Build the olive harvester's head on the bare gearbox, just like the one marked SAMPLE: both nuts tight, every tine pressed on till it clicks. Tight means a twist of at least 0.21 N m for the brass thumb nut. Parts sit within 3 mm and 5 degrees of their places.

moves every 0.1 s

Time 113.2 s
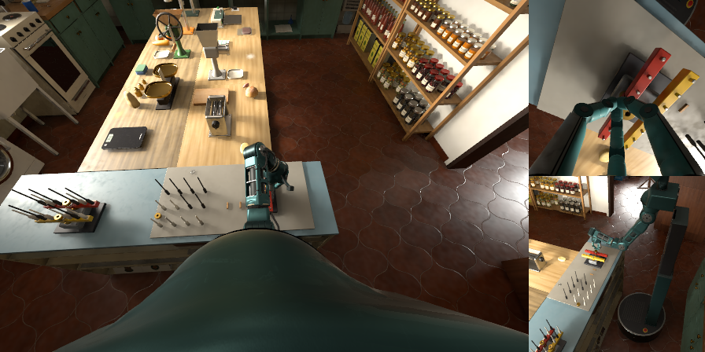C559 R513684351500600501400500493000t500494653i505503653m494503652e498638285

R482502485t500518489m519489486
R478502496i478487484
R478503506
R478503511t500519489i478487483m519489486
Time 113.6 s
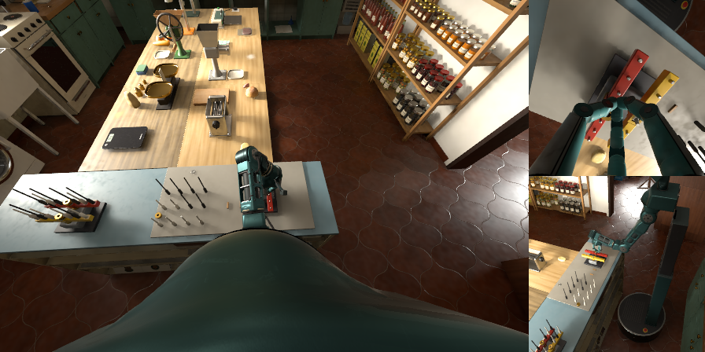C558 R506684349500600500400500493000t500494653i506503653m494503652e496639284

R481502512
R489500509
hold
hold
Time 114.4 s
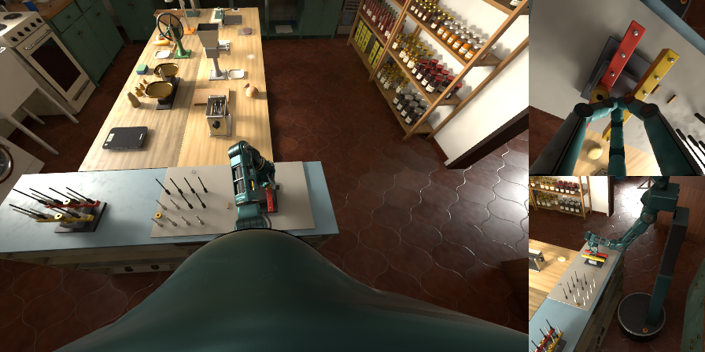C558 R500685355500600500400500493000t500494653i506503653m494503652e494635290

R516501516
R520502513t500518489
R521501510
R521499501t500516490i480489486m517490488
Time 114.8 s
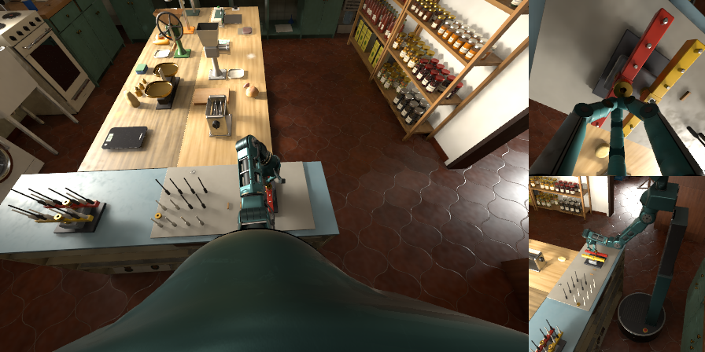C559 R507685361500600500400500493000t500494653i506503653m494503652e496632294

R521500491t500518490i479488485m519489487
R513502483t500519489i478487484m520489486
R506503478
R501503476
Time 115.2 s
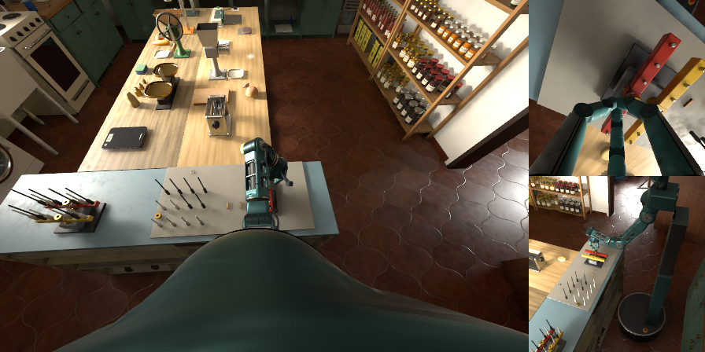C559 R512684357500600501400500493000t500493653i505503653m494504652e498635289

R497503476
R490501480
R482502485
R478502495
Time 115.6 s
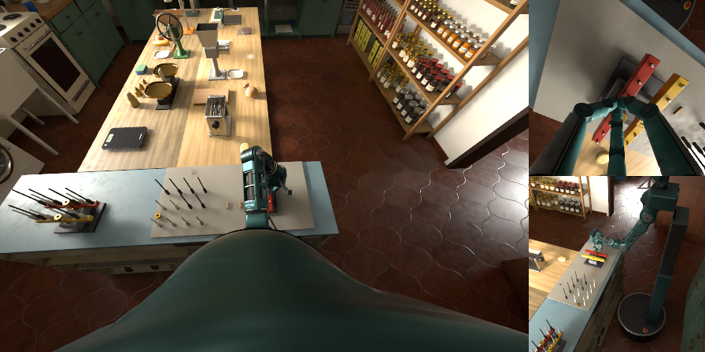C559 R510685348500600500400500493000t500494653i506503653m495503652e497639282

R477502505
R478502511
R480502514
R488501518
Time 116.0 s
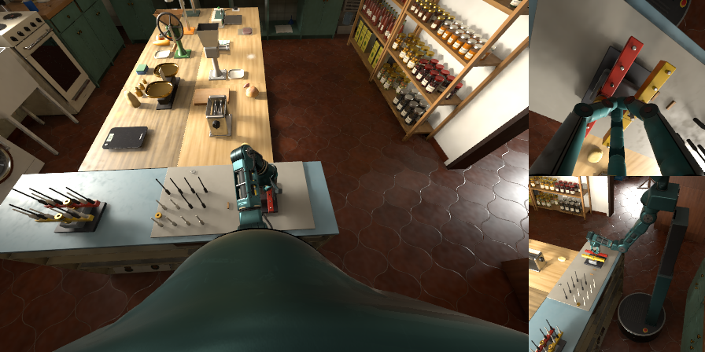C559 R502685351501600500400500493000t500494653i506503653m494503652e495637285

R497500522t500518489
R508500520m519489486
R516501516
R520501512m520489486
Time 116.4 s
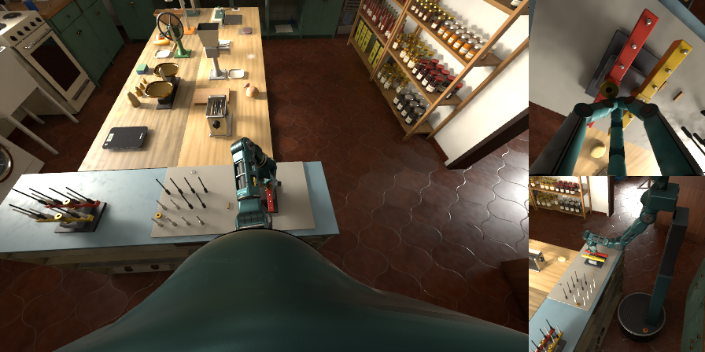C559 R503685358500600500400500493000t500494653i506503653m494503652e495633292

R521501509t500518489
R521500502
R521500492
R514502483
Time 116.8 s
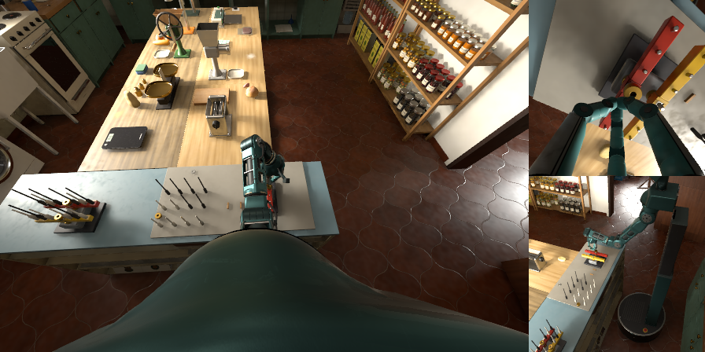C559 R511685360500600500400500493000t500494653i505503653m494503652e498633293

R506502477
R502502475
R498503476
R490502480
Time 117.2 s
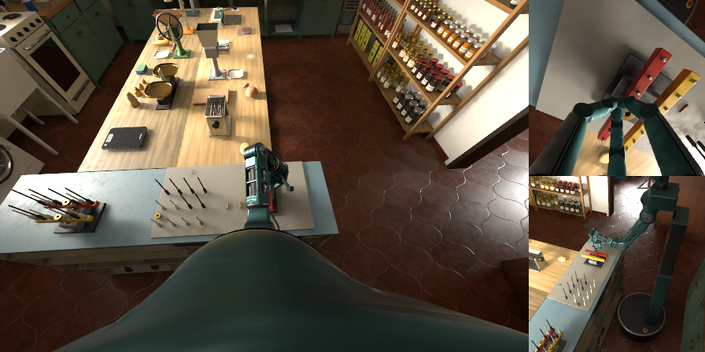C559 R513685351500600501400500493000t500494653i506503653m494503652e498638285

R482502485
R478502496
R477502505
R477502511
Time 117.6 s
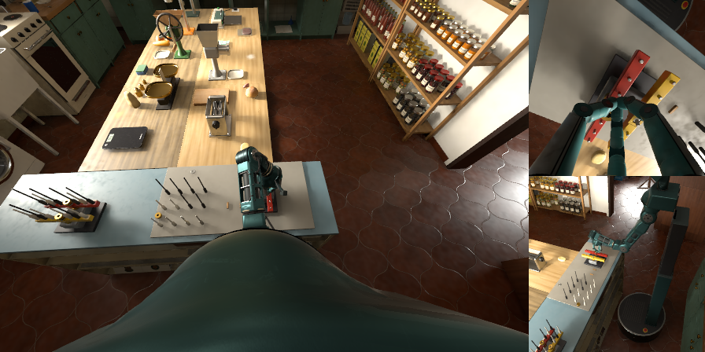C558 R505685349500600500400500493000t500494653i506503653m495503652e496639284

R480502514
R488501518
R497500522
R508500519
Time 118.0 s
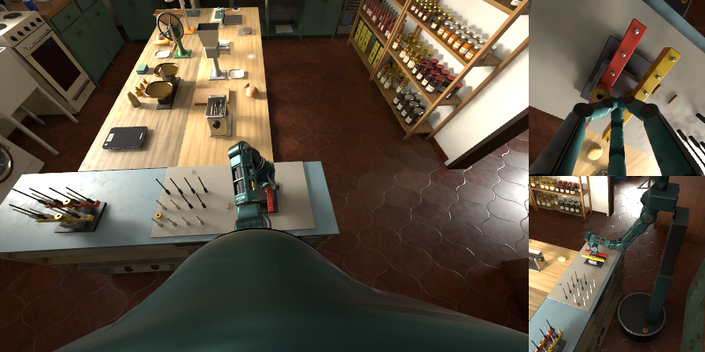C559 R500685355500600500400500493000t500494653i506503653m494503652e494635289

R515500514
R510500510
R504499508
R499494505
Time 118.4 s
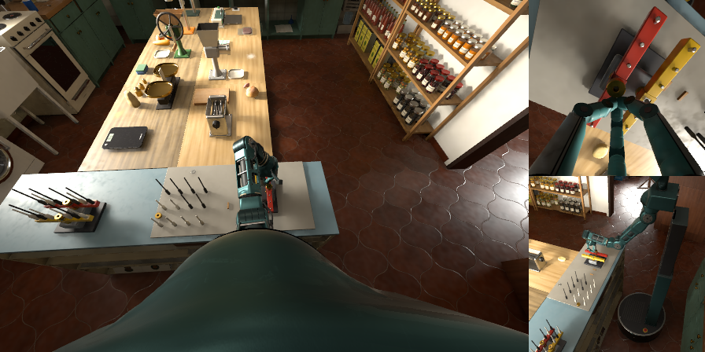C559 R503685360500600500400500493000t500494653i506503654m494503652e494632293

R499491501
R499493500
R499497500
hold
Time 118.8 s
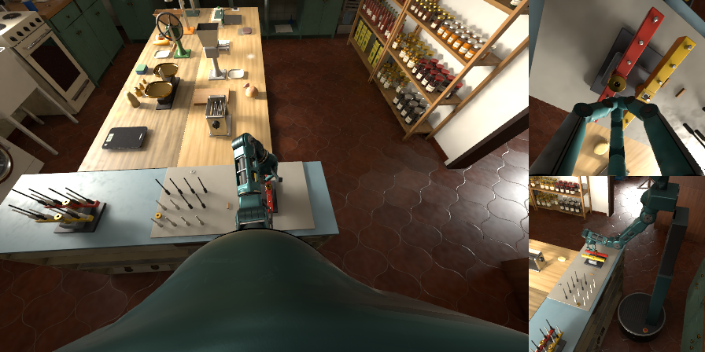C559 R503682360500600500400500493000t500494653i506503654m494503652e494632294

R500500500
hold
hold
R502500496500484500500t500515491i481489486m516491488
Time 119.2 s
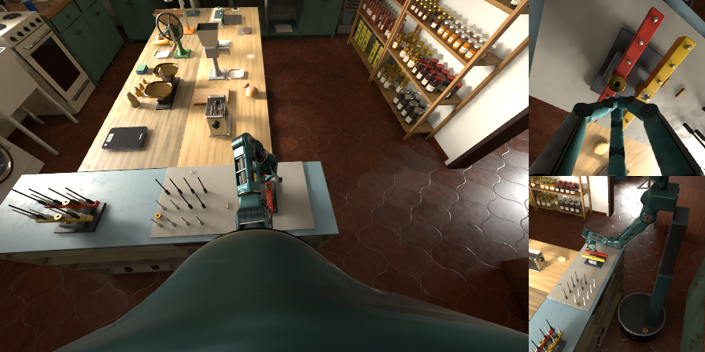C559 R503682360500600500400500493000t500494653i506503654m494503652e494632294

R504499493500468500500t500501496i495497493m503498495
R506499492500461500500t500484499i512507498m487507500
R506499493501459500500t500484499i518510499m482510501
R506500494501459500500t500481501
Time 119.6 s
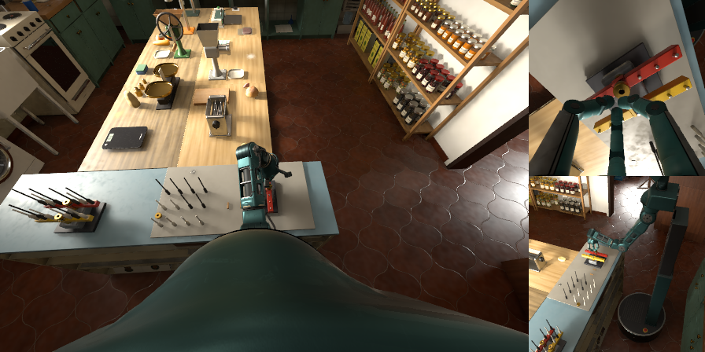C559 R505682357500600500418500443015t500483652i513507651m486508651e497638283

R506500494500459500500
R505500493500460500500i505503501
R505501493500464500500
R504505495500477500500
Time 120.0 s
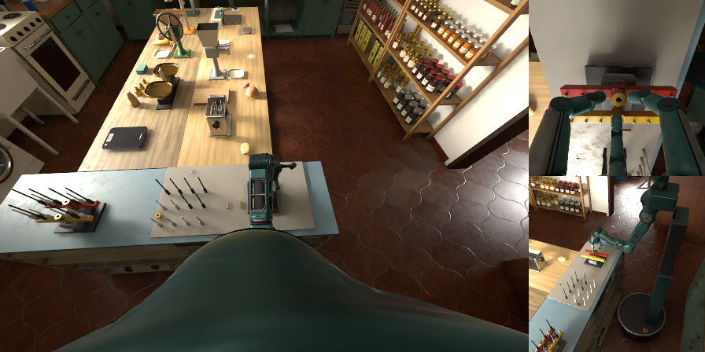C559 R507682355500600500463500407038t500472652i524514652m476514653e501642275

R502509498
R501510500
R500508500
R500505500
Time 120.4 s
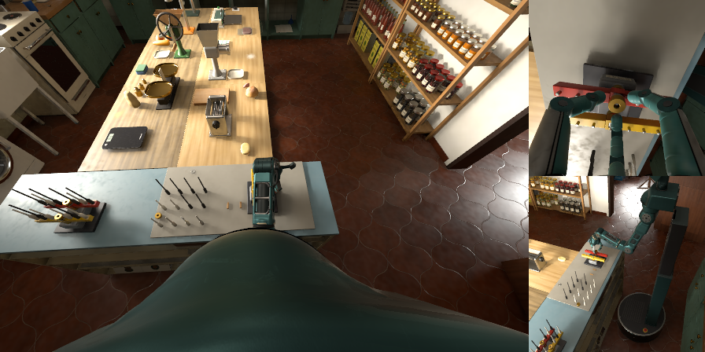C559 R507686354500600500470500405039t500472652i524514653m476514653e501643273

R500503500
hold
hold
hold
Rt500505500i496497500m504497500
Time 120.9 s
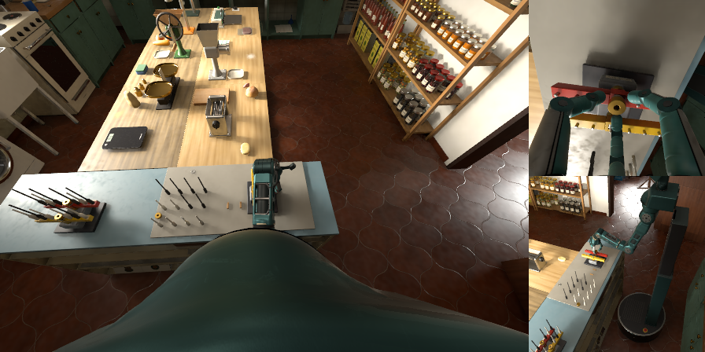C559 R507687354500600500470500405039t500472652i524514653m476514653e501643273

hold
Ri495497500
Rt500505500i495497500m505497500
Rt500505500i495497500
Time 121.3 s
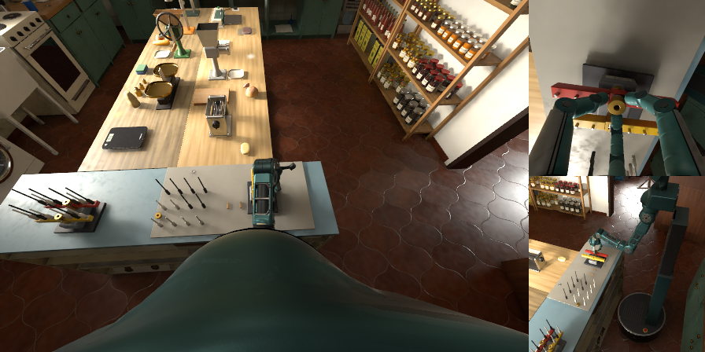C559 R507687354500600500470500405028t500477652i519511653m480512653e501643273

Ri495497500m501500500
Rt500505500i499500500
Rt500509496i488493493m514492493
Rt500516491i478488486m524486486
Rt500518490i476486484m526485484
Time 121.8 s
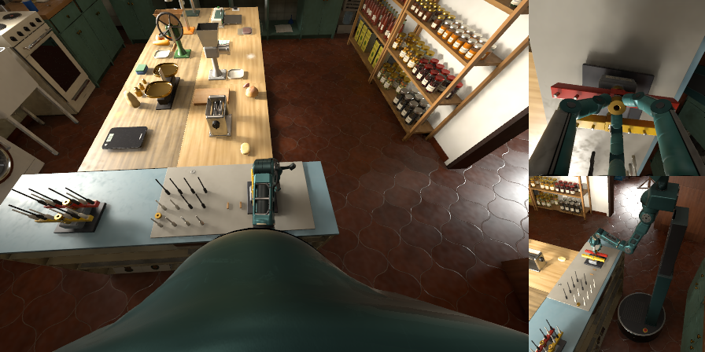C559 R507687354500600500470500405021t500482652i516509652m482510652e501643273

R500500500500501500500i477487486
R500499500500503500500t500519489i475486483m527484482
R500499500500505500500t500522488i472484480m530483480
R500499500501506500500t500524486i469483477m533481477
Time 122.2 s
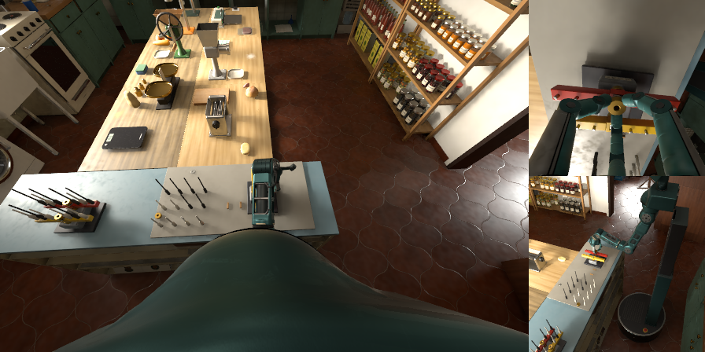C559 R507687354500600500465500406021t500482651i515509652m482510652e501643273

R500499500501509500500
R500499500500513500500
R500499501500523500500i470483478
R499499501500536500500
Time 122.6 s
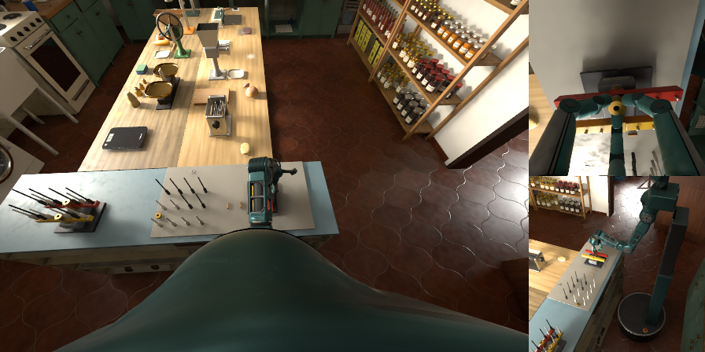C559 R508687354499600500442500419020t500482651i515509652m482510652e500642274

R499499501500544500500
R499499501500547500500
R499499501500547499500
R498499502499547500500
